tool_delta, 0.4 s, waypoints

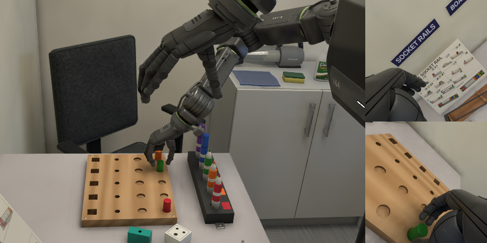R -14 666 1111, 1 100 0, -99 1 -12, 29, tips 12 19 105, 20 60 106, 5 60 105, -8 33 56, -17 33 50. L 16 233 578, 0 100 0, 99 0 13, 81, tips 13 10 103, 18 -89 104, 3 -90 105, -11 -90 102, -24 -88 86. Base. Camera 720, 3 43 90, 100 -7 0

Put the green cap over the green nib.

R500500508499500503501t500500500i500500500m500500501r500500500l500500500 L500500500500500500500 B500500500
